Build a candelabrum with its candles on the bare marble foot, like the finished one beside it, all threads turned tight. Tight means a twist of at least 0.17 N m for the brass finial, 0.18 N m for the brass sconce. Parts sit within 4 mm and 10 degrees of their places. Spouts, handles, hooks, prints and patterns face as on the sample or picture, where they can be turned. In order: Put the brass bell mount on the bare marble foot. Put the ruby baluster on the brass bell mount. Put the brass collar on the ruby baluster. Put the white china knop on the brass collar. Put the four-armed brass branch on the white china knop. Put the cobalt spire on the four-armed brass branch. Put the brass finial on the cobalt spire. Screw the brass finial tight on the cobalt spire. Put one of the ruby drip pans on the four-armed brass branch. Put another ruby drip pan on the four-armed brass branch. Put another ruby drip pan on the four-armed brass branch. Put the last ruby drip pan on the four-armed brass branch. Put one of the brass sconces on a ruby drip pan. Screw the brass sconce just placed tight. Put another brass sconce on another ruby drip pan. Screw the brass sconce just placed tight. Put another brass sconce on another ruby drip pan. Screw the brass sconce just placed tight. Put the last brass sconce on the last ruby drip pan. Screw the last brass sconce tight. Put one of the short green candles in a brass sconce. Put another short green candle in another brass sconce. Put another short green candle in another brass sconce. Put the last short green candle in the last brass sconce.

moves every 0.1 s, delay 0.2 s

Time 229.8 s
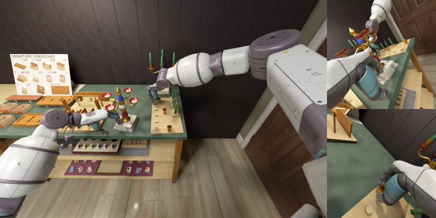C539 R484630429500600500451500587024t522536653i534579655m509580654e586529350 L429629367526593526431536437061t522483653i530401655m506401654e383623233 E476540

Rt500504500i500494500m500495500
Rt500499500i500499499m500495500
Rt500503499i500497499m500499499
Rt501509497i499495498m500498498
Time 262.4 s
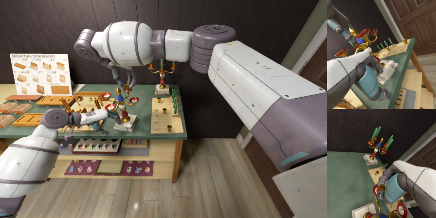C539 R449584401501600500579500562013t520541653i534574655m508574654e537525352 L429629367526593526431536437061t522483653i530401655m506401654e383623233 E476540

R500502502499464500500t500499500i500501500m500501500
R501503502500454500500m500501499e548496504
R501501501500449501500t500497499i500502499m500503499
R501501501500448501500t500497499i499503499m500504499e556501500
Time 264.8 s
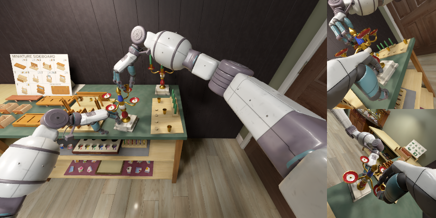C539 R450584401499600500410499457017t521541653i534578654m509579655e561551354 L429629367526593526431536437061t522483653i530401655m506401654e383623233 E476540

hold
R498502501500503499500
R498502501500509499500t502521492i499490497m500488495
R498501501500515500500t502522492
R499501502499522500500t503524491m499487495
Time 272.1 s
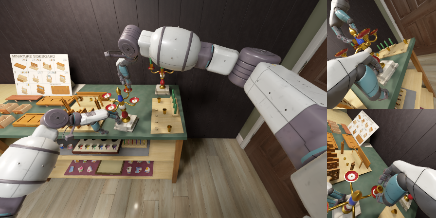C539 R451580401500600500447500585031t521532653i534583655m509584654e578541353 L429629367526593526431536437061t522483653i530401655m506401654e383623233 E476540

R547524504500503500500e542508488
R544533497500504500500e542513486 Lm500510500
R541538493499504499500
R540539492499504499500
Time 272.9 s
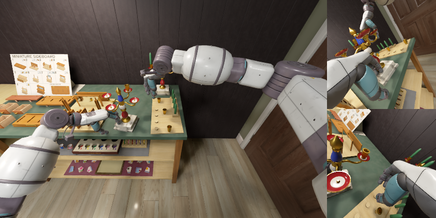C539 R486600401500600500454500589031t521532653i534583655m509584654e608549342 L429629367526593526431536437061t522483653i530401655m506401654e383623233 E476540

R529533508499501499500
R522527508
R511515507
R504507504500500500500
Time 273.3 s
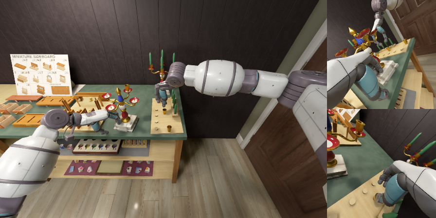C539 R500615402500600500456500590031t521532653i534583655m509584654e619553336 L429629367526593526431536437061t522483653i530401655m506401654e383623233 E476540

hold
Lm500509500
hold
hold
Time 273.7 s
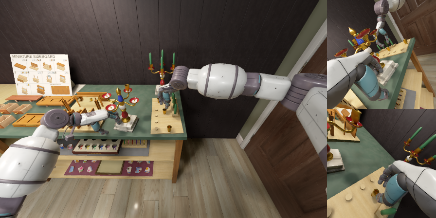C539 R503618404500600500456500590031t521532653i534583655m509584654e621554335 L429629367526593526431536437061t522483653i530401655m506401654e383623233 E476540

R498510501
R498519500 Lm501509501
R498527500
R499526501e499507500
R499524501e499506500
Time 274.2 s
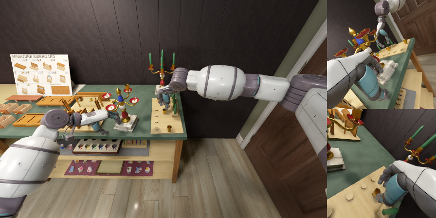C539 R503621403500600499456501590031t521532653i534583655m509584654e620556335 L429629367526593526431536437061t522483653i530401655m506401654e383623233 E476540

R500518502e499504500
R500511502 Lm500510501
R499505502
hold
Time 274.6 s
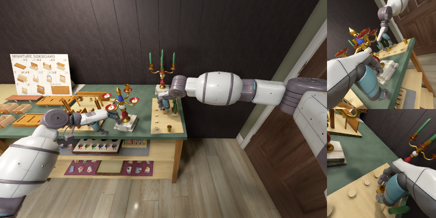C539 R503630403501600500456501590031t521532653i534583655m509584654e620558335 L429629367526593526431536437061t522483653i530401655m506401654e383623233 E476540

Rt500501500i500497500m500499500
Rt500504500i500494500m500495500
Ri500494500
Rt500504500i500494500m500495500
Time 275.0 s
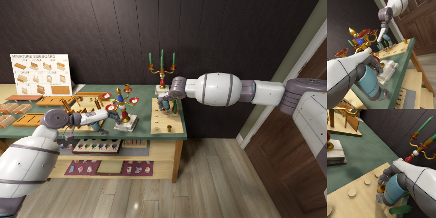C539 R503631403500600500456501590029t521533653i534582655m509583654e619558335 L429629367526593526431536437061t522483653i530401655m506401655e383623233 E476540

Rt500504500i500494500m500495500
Ri500494500m500495500 Lm500510500
Rt500504500i500493499m500495500
Rt500501500i500498500m500499500
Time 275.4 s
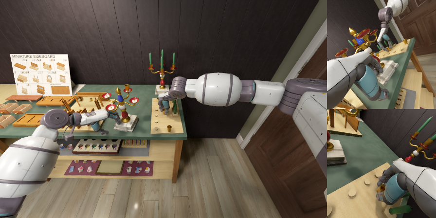C539 R502631403500600500456500590018t521537653i534574655m509577655e619558335 L429629367526593526431536437061t522483653i530401655m506401655e383623233 E476540

Rt501506499i499497499m500498499
Rt501512497i498496498m500496498
Rt501515496i498493498m499494497
Rt501512497i499494498
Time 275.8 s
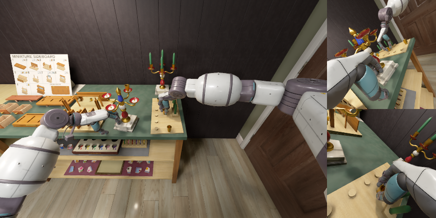C539 R502631403500600500456500590015t521538653i534572655m509575655e619558335 L429629367526593526431536437061t522483653i530401655m505401654e383623233 E476540

Rt501510497 Lm501509500
hold
Rm500495498
hold
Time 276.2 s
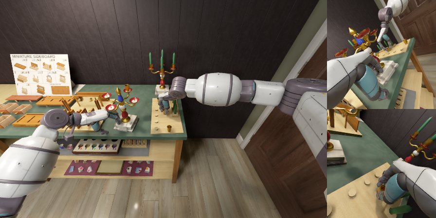C539 R503631403500600500456501590014t522539653i534571655m508575654e619558335 L429629367526593526431536437061t522483653i530401655m506401654e383623233 E476540

hold
R499492502
R498481501
R494467500t500511497
R490460498
R479455494t501513497i499494498m500494498e489484509
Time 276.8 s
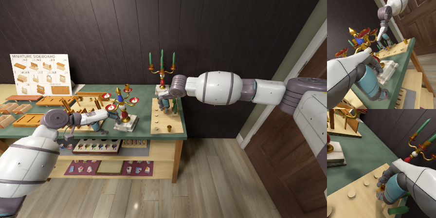C539 R502627403500600500456500590014t522539653i534571655m509575654e620557335 L429629367526593526431536437061t522483653i530401655m506401654e383623233 E476540

R470456491500498500500t501514497i499493498m500493498e484482512
R463458491500492500500t501515496
R462459492500487499500 Lm500509501
R463461494499483500500m500492497
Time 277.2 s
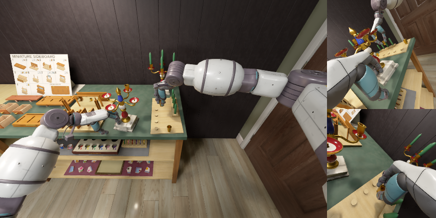C539 R495610400500600500455500589014t521539653i534571655m509575655e616551338 L429629367525593526431536437061t522483653i530401655m506401654e383623233 E476540

R466463496499482500500
R468467497499481500500e480486510
R469469497500480500500
R469473498500480500500
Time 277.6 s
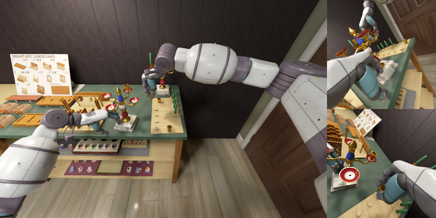C539 R481593397500600500437500578013t521539653i535571655m509575655e608547343 L429629367526593526431536437061t522483653i530401655m506401654e383623233 E476540

R469477497499481500500
R469480498499481501500
R469483498500481501500
R469489497500480500500e472498509
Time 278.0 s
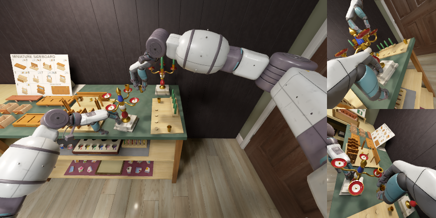C539 R469581395501600500418501558013t521539653i535571655m509575655e598542347 L429629367526593526431536437061t522483653i530401655m506401654e383623233 E476540

R468492497500480500500e470497509
R466496497499481500500e466499509
R463497496499481500500e463502508
R456499495500483500500e456503508 Lm501510500
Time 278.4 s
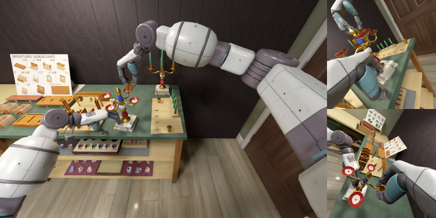C539 R456575393501600500406501533013t521539653i535571655m509575655e587541351 L429629367526593526431536437061t522483653i530401655m506401654e383623233 E476540

R450502493500485501500e452503507
R448507492500491500500e453502505
R452510493500496500500e458501503
R465514495
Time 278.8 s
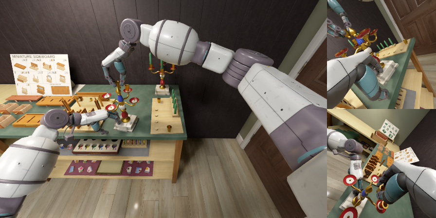C539 R440574390500600500400500509013t521539653i535571655m509575655e569542354 L429629367525593526431536437061t522483653i530401655m506401654e383623233 E476540

R479515497
R491512500t502514496i498492497m499492496 Lm500510501
hold
hold
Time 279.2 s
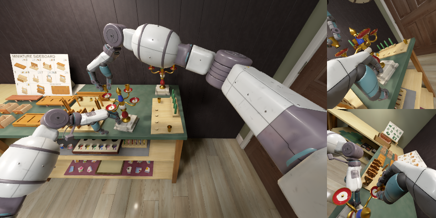C539 R425578387501600500400501505013t521539653i535571655m509575655e557543355 L429629367526593526431536437061t522483653i530401655m506401654e383623233 E476540

hold
R499503503
R498505504
R498507504 Lm500510500
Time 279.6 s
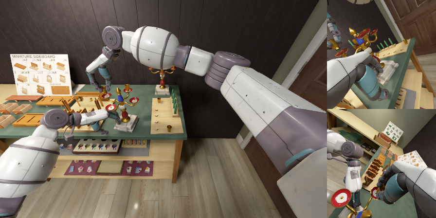C539 R424579387500600500400500506013t522539653i534571655m509575654e556544355 L429629367526593526431536437061t522483653i530401655m506401655e383623233 E476540

R498508503
R498508503
R498507503
R499506503 Lm500509500
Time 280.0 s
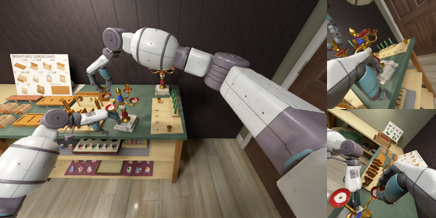C539 R424581387500600500400500506013t522539653i534571655m509575654e556545354 L429629367526593526431536437061t522483653i530401655m506401655e383623233 E476540

R499506502
R499508502
R499502502
hold
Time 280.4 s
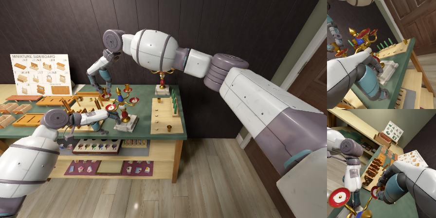C539 R424582388500600500400500506013t522539653i534571655m509574654e555546355 L429629367526593526431536437061t522483653i530401655m505401654e383623233 E476540

Lm501509500
hold
hold
hold
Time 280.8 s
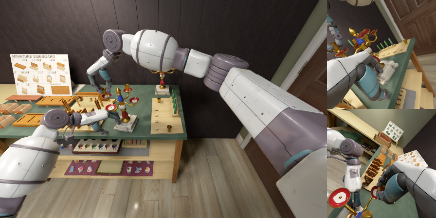C539 R424582387500600500400500506013t522539653i534571655m509574654e555546354 L429629367526593526431536437061t522483653i530401655m505401654e383623233 E476540

R499500502
R499498502
hold
R499500502
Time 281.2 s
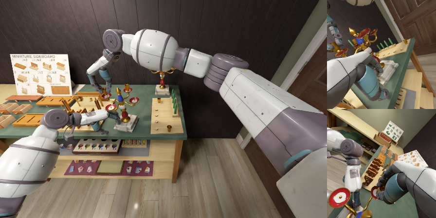C539 R424582387500600500400500506013t522539653i534571655m509574654e555546354 L429629367526593526431536437061t522483653i530401655m506401654e383623233 E476540

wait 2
R499501501
R500501499
R501502497
R501504499
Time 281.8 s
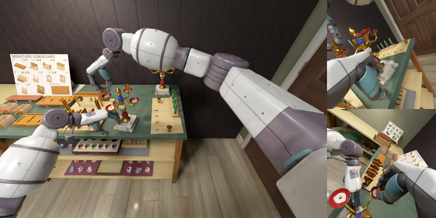C539 R424581387500600500400500506013t522539653i534571655m509574654e555545354 L429629367526593526431536437061t522483653i530401655m506401654e383623233 E476540

R500505501 Lm500509501
R499506502
R499506502
R499506502
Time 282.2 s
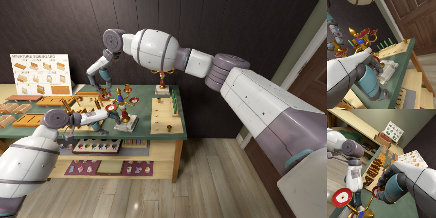C539 R424582386500600500400500506013t522539653i534571655m509574654e556546354 L429629367526593526431536437061t522483653i530401655m506401654e383623233 E476540

R499505502
R499504502
R499504502
R499502502
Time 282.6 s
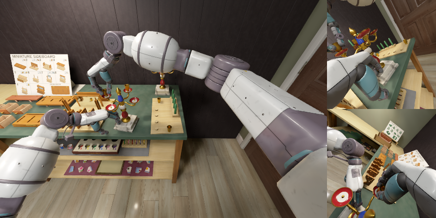C539 R424583386500600500400500506013t522539653i534571655m509574654e556547354 L429629367526593526431536437061t522483653i530401655m506401654e383623233 E476540

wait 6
R500501502500502500500t501514496i498494498m500494498
R500501502500512500500
R500501501500523500500
R499502501500533500500e508495500
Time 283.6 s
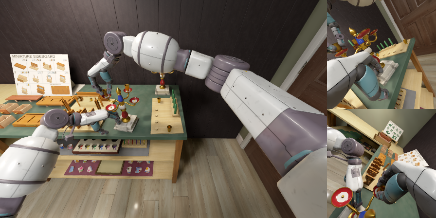C539 R424584386500600500400500508013t521539653i534571655m509575655e557547354 L429629367526593526431536437061t522483653i530401655m506401654e383623233 E476540

R499502501500539500500t502512496
R499502501500542500500t502512497 Lm501510500
R499502501500544500500
R499502501500546500500t502513497e479487500
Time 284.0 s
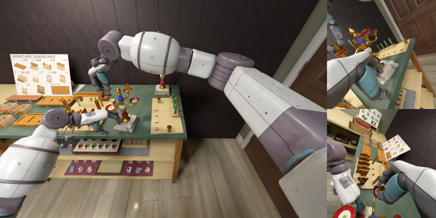C539 R424584386500600500415500552013t521540653i534571655m509576655e559545354 L429629367526593526431536437061t522483653i530401655m506401654e383623233 E476540

R499502501500550499500
R498502500500554499500e455488498
R498502500500556498500t502511497
R498502501500556498500e441492492 Lm500509501
